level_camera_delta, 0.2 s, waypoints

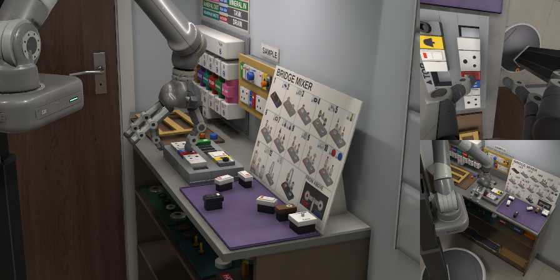R -99 552 1730, -14 99 -5, -93 -15 -33, 58, tips 0 -43 177, 30 124 157, 0 38 178, -30 124 157. Base. Camera 633, 0 30 95, 100 0 0

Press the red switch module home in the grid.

R508491492499500503512t500489501i500500499m500500500r500501500 B500500500
